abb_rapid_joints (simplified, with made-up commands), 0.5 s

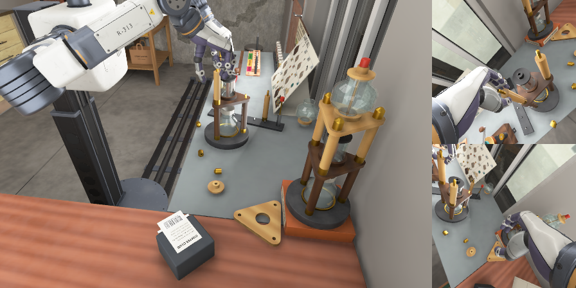R joints 107 63 -81 100 99 -75 5, 549 -269 424, 0 1 -100, 82 57 1, 45, tips 15 17 124, 24 77 126, 7 76 126, -10 40 66, -22 39 59. L joints 98 45 -83 119 68 -79 62, 521 106 339, 2 -1 -100, -97 26 -2, 18, tips 15 -31 124, 24 -64 125, 6 -63 125, -10 -42 56, -22 -42 51. Torso joints 722. Base. Camera 648 -932 710, -11 78 -61, 99 14 0
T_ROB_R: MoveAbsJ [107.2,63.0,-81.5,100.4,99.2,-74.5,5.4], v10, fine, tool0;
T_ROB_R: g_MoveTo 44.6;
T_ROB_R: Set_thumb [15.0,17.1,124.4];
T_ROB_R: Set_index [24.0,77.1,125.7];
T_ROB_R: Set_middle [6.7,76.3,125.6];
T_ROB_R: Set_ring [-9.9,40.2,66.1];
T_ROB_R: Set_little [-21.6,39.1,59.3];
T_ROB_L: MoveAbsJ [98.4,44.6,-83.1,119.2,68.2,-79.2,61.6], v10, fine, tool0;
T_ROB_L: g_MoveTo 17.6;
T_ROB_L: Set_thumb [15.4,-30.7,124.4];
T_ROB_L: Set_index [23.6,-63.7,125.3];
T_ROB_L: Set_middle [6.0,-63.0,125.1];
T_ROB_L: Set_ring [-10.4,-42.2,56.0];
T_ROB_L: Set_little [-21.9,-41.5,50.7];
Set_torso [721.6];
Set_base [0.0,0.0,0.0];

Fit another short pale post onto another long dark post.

T_ROB_R: g_MoveTo 44.4;
T_ROB_R: Set_thumb [15.2,17.2,124.4];
T_ROB_R: Set_index [23.9,77.2,125.7];
T_ROB_R: Set_middle [6.7,76.4,125.5];
T_ROB_R: Set_ring [-10.0,39.9,66.0];
T_ROB_R: Set_little [-21.3,39.4,58.6];
T_ROB_L: MoveAbsJ [98.6,44.8,-82.9,119.4,68.4,-79.4,61.5], v10, fine, tool0;
T_ROB_L: g_MoveTo 28.4;
T_ROB_L: Set_thumb [15.4,-25.4,124.7];
T_ROB_L: Set_index [23.7,-68.4,125.4];
T_ROB_L: Set_middle [6.0,-67.8,125.5];
T_ROB_L: Set_ring [-10.6,-42.4,55.9];
T_ROB_L: Set_little [-21.5,-41.5,50.6];
Set_base [0.0,-0.2,0.0];
